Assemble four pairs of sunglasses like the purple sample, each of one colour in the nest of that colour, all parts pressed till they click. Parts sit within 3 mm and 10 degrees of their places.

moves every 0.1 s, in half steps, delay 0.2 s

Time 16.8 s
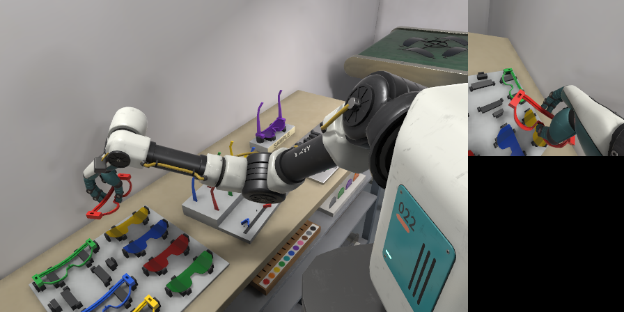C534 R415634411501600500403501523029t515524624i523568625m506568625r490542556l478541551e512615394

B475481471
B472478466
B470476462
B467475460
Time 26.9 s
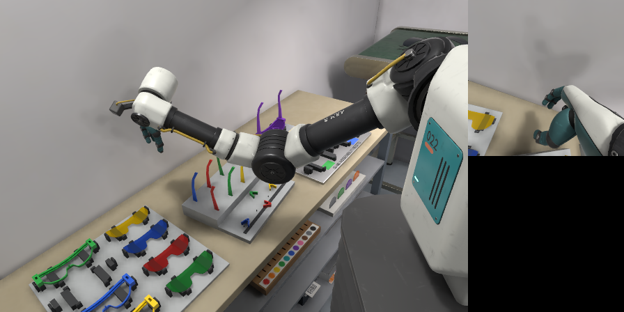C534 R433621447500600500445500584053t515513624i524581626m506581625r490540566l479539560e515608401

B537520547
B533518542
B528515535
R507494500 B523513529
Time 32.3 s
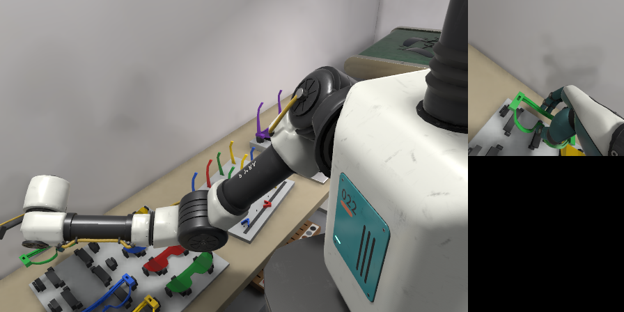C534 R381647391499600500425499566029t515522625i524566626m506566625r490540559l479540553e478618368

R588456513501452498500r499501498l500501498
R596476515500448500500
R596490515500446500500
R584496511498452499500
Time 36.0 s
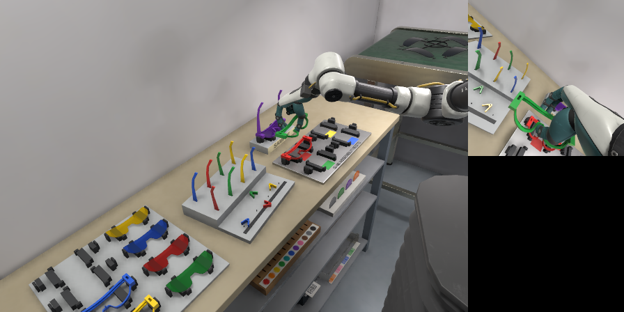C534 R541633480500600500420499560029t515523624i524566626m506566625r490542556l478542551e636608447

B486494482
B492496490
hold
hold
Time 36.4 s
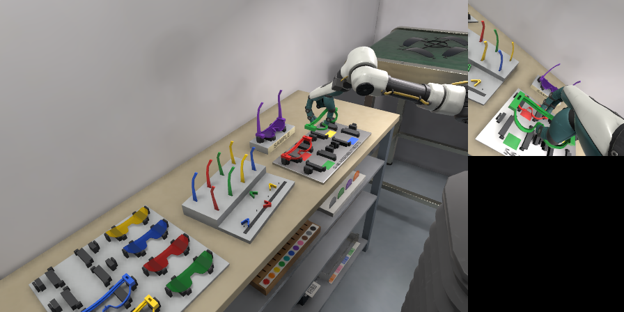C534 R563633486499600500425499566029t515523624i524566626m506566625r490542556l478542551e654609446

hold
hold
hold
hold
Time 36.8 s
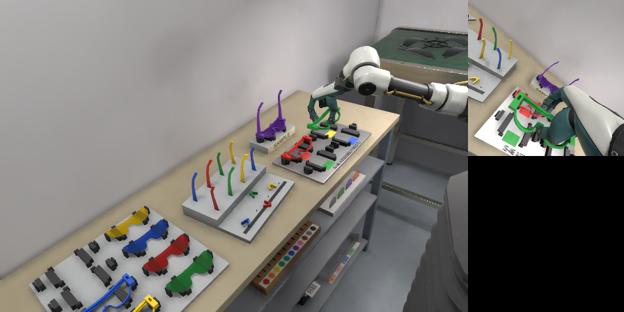C534 R563633486500600500425500566029t515523624i524566626m506566625r490542556l478542551e656609445

hold
hold
hold
hold
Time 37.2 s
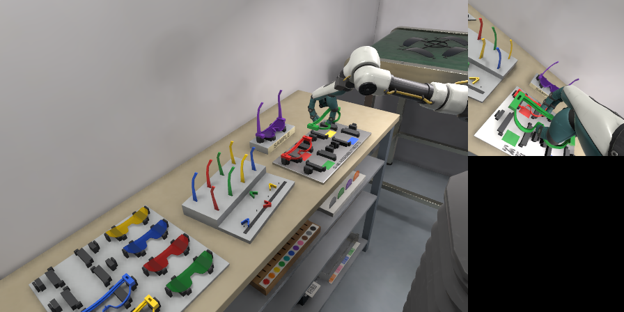C534 R564633486500600500425500566029t515523624i524566626m506566625r490542556l478542551e656608446

R498500496
R494520494500502500500
R492546493499504502500
R492576493
R498596496500502500500
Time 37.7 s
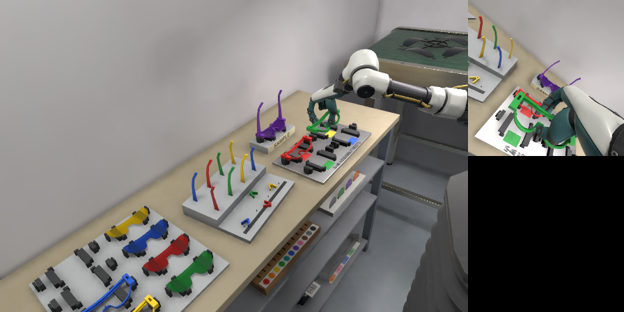C534 R563637486500600500426500567029t515523624i524566626m506566625r490542556l478542551e655611444

R499600497
R499590497
R499568497
R501548498
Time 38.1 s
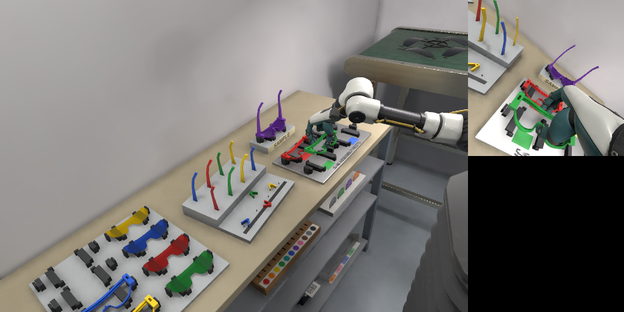C534 R562657485499600499426500568029t515523624i524566626m506566625r490542556l478542551e651622433

R501532498
R499522497
R499510497
hold
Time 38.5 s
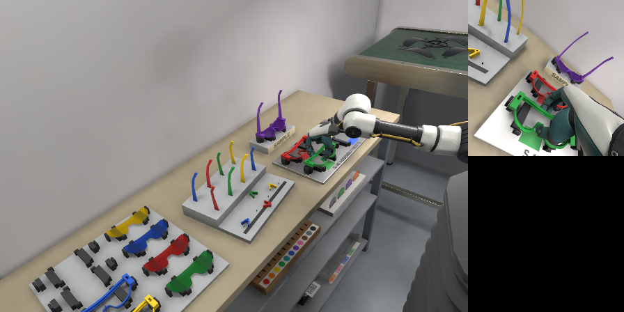C534 R562668485499600499426500568029t515523624i524566626m506566625r490542556l478542551e649626427

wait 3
Rt500508499i500496499m500497499r500501500
Rt500499500i500499500m500499500r500500499
Rt500498500i500502500m500502500r500499500
Rt500496500i500504500m500504500r500499500
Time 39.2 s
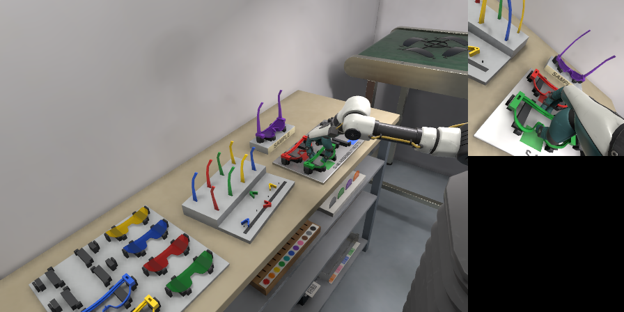C534 R562669485499600500426500568029t515522625i524566626m506567625r490542556l478542551e649627426

Rt500491500i500513500m500512500r500499502l500499501
Rt500490500i500514500m500513500r500499504l501498505
Rt500495500i500509500m500509500r500499507l500499504
Rl501498504
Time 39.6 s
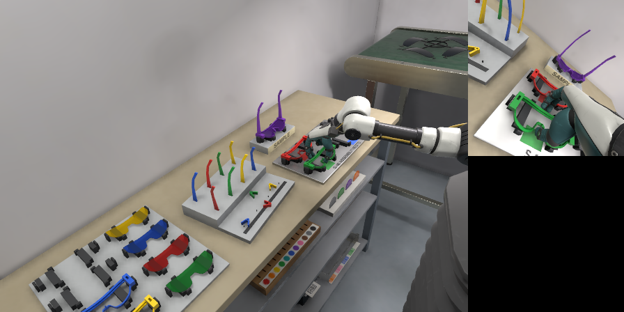C534 R562669485499600500426500568044t515516625i524575626m506575626r490541557l478541551e649627426

Rl500499504
Rr500500502l501499504
R498486499r500500502
R498466499r500500502
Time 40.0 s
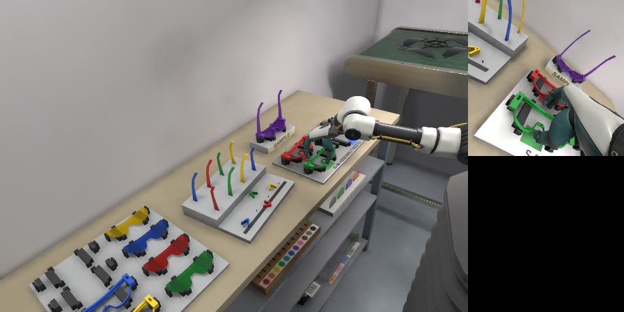C534 R562669485499600500426500568053t515513625i524581626m506581626r490540563l478539557e649627426

R499442497r500500502
R501418498
R497398498
R491388495500502500500
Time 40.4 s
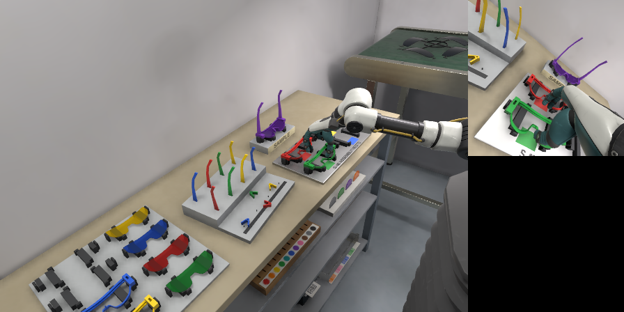C534 R562660485499600500426500568053t515513625i524581626m506581626r490540566l479539559e650625429

R473394486500510500500
R444416476499518497500
R422446467499526497500
R410476460500530500500
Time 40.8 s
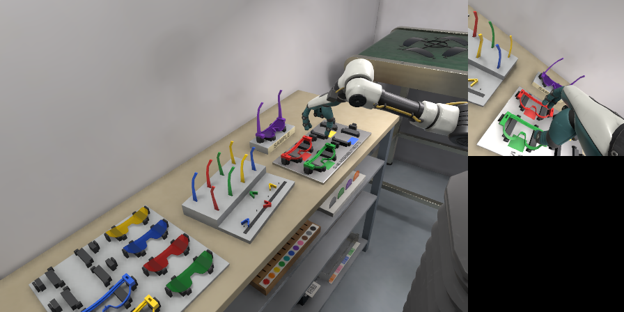C534 R559638484499600500430499571053t515513625i524581626m506581626r490540566l479539559e648619437

R404492457500532500500
R399498454499534497500
R392498450501538498500
R392498450501538498500
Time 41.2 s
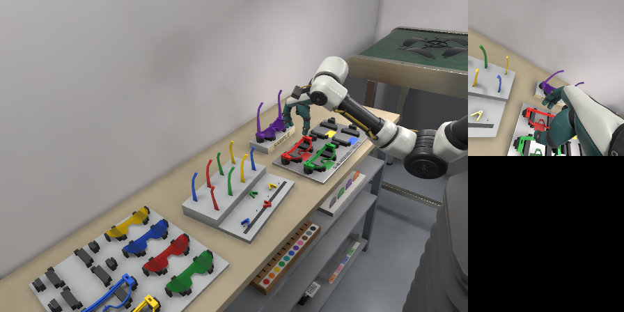C534 R539633476499600499448500586053t515513625i524581626m506581626r490540566l479539559e614627420

R397498450501534498500
R417496460503526499500
R445496472503518499500
R474496485502510501500
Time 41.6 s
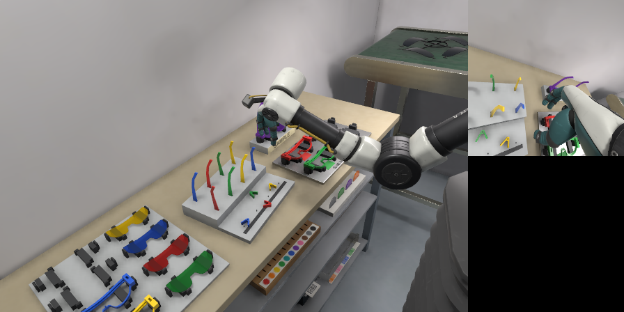C534 R517633466500600499472501596053t515513625i524581626m506581626r490540566l479539559e587619404

hold
hold
hold
hold
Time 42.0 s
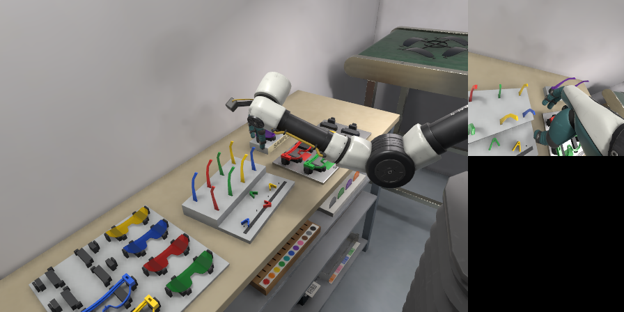C534 R512633464500600500479500598053t515513625i524581626m506581626r490540566l479539559e580614400

R500498496
hold
hold
hold
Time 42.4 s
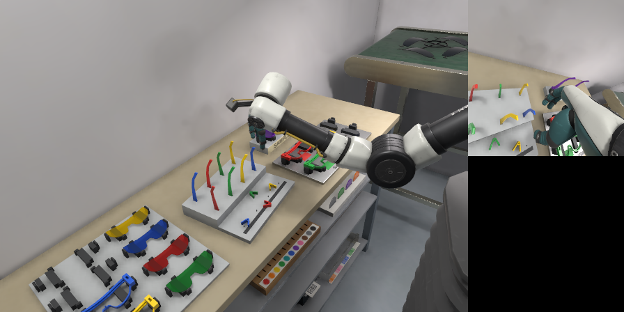C534 R512633464500600500479500598053t515513625i524581626m506581626r490540566l479539559e580614400

B501501503
B503505512
B507510525
B511515537
B514519549
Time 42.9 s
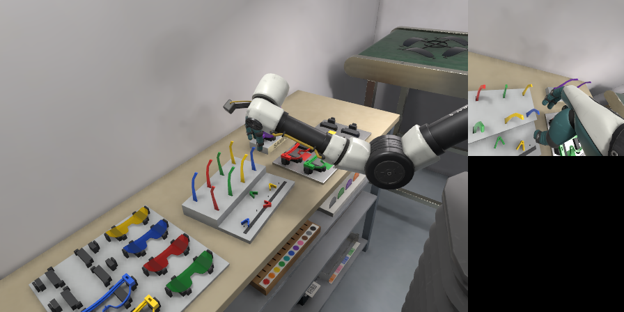C534 R508633461500600500476500597053t515513625i524581626m506581626r490540566l479539559e579614399

B516523559
B518526566
B519529571
B519530574
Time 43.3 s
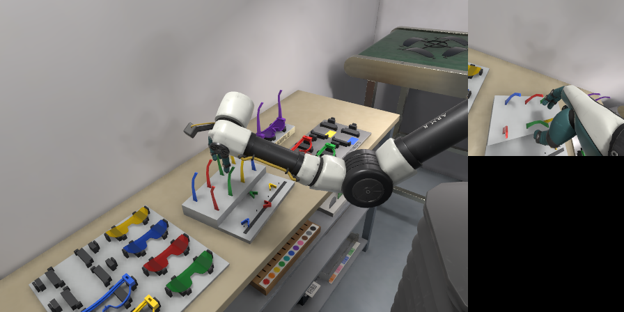C534 R480633434500600500461500592053t515513625i524581626m506581626r490540566l479539559e562614387

B519529573
B519529572
B518527568
B516524559
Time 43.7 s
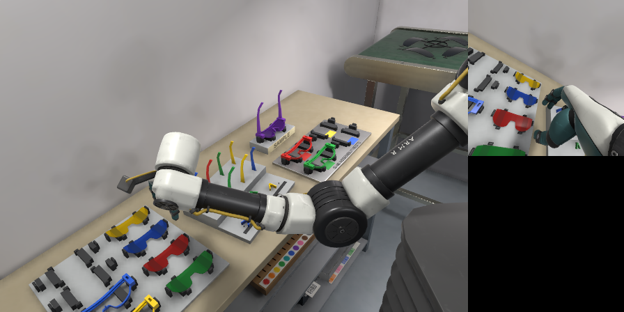C534 R450633391500600500441500581053t515513625i524581626m506581626r490540566l479539559e541614363

B514520551
B511516540
B508511529
B504506515
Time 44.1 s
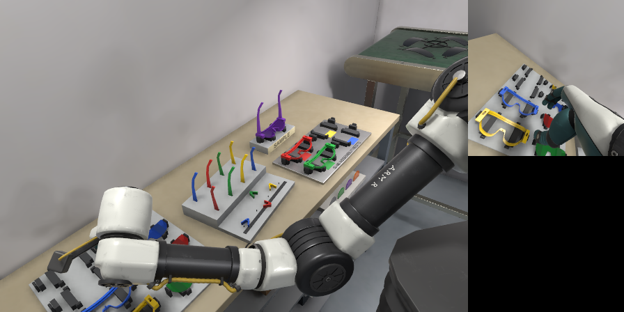C534 R434633353500600500428500570053t515513625i524581626m506581626r490540566l479539559e527615341

hold
hold
hold
hold
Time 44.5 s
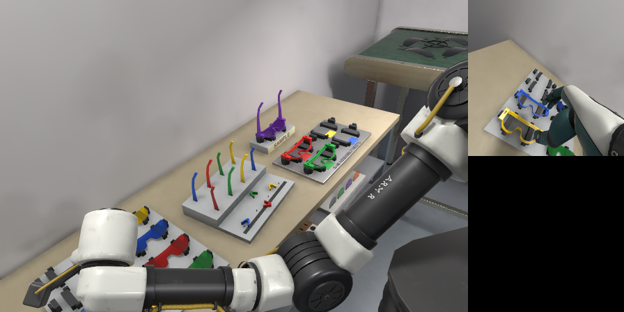C534 R431633345500600500425500567053t515513625i524581626m506581626r490540566l479539559e524615334

hold
hold
hold
hold
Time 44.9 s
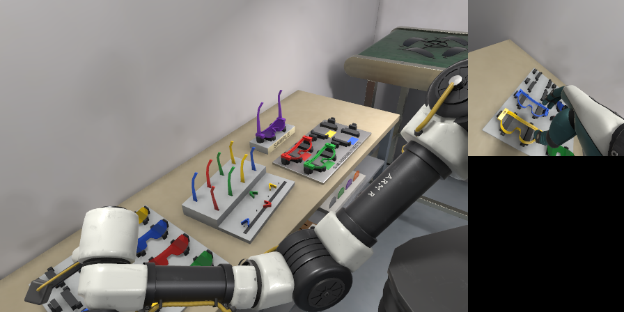C534 R431633345500600500426500567053t515513625i524581626m506581626r490540566l479539559e524614334

hold
R499520502
R496546502
R499574502
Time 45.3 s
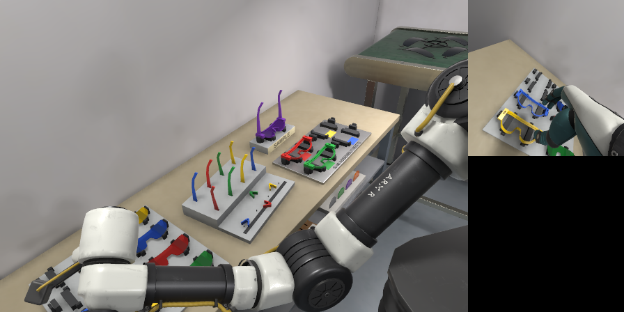C534 R431634345500600500426500567053t515513625i524581626m506581626r490540566l479539559e524614334

R500592500
R503600499
R503592499
R503574499
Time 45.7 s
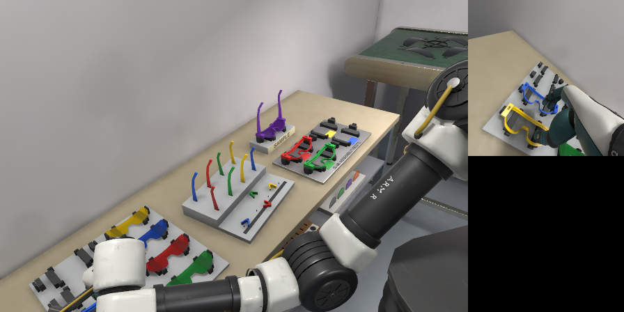C534 R430652346500600500426500567053t515513625i524581626m506581626r490540566l479539559e527618335

R503552499
R503536499
R504526498
R502512497
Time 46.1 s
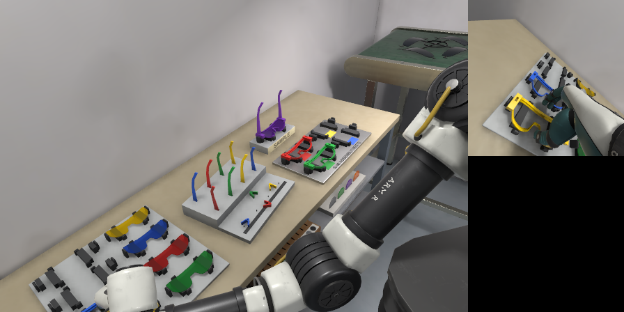C534 R430667346500600500426500567053t515513625i524581626m506581626r490540566l479539559e529620337

hold
R501496498
R503496499
hold
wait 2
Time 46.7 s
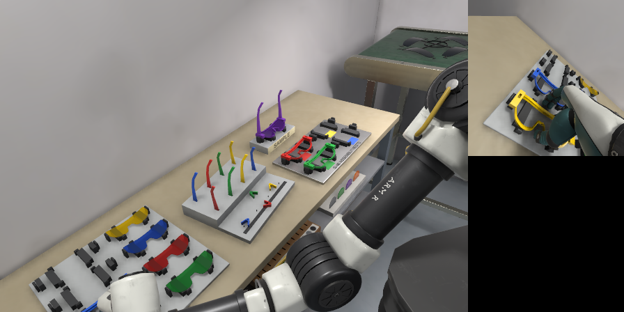C534 R430670346500600500426500567053t515513625i524581626m506581626r490540566l479539559e529620337

hold
Rt500505500i500495500m500495500
hold
Rt500505500i500494500m500494500
Rt500505500i500493500m500494500
Rt500504500i500493500m500494500
Rt500504500i500492500m500494500
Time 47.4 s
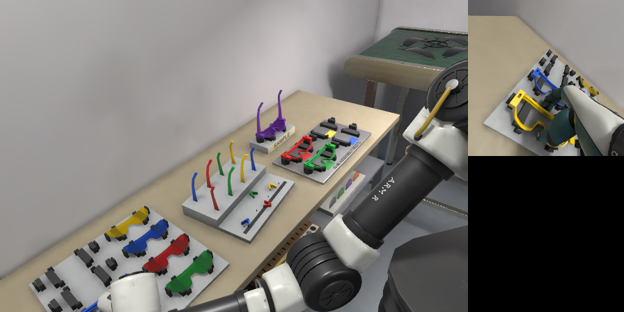C534 R430670346500600500426500567044t515517625i524576626m506576626r490540566l479539559e529620337

Rt500505500i500492500m500494500
Rt500505500i500492500m500494500
Rt500501500i500497499m500497500
Rt500506499i499494498m500498499r500500499
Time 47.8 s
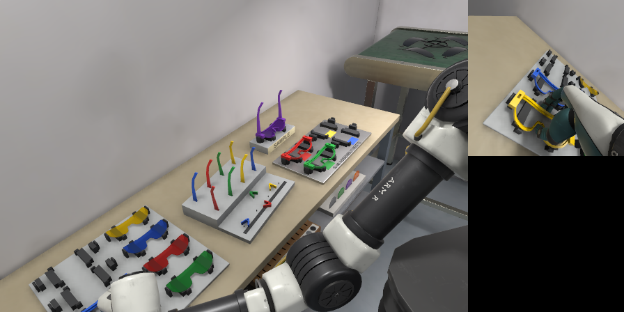C534 R430670346500600500426500567032t515522625i524568626m506569626r490540566l479539559e529620337

Rt501512497i499492497m500496497r500500497l500501498
Rt501517496i498490497m500494497l501500497
R504492498r500500497l501500497
R502474497r500500497l501500498
R501450498r500500497l500500498
